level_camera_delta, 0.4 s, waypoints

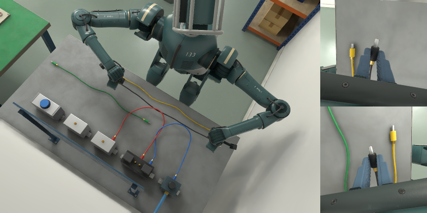R -118 1294 612, -7 96 26, 42 -21 88, 14. L 415 1295 280, 29 96 6, -61 23 -76, 13. Base. Camera 1392, 9 94 34, 100 -9 0

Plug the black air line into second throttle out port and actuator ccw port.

R500498556510497495487 L500498556508503494487 B500500500
